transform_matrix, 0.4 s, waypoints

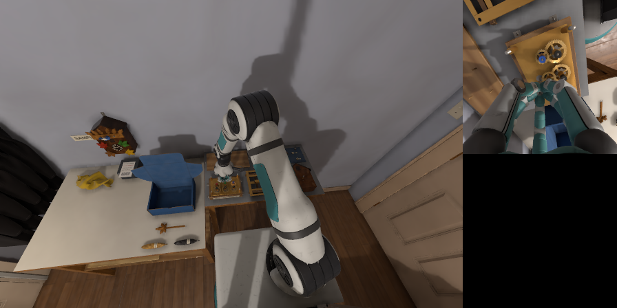R 530 159 966, 0 0 -100, -29 96 0, 6, tips 0 -10 145, 10 -2 145, 7 9 145, -7 9 145, -11 -3 145. Base. Camera 18 180 1829, 62 -7 -78, -11 -99 0
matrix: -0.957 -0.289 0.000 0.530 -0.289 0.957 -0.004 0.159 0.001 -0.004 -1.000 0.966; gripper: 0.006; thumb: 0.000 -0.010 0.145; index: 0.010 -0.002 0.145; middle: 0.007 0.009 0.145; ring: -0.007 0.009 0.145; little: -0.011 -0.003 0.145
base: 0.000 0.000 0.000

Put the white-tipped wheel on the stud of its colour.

matrix: -0.957 -0.289 0.001 0.530 -0.289 0.957 -0.003 0.159 0.000 -0.003 -1.000 0.956; gripper: 0.000; thumb: 0.000 0.001 0.138; index: -0.010 0.001 0.132; middle: -0.005 -0.003 0.134; ring: 0.003 -0.005 0.134; little: 0.006 0.004 0.134
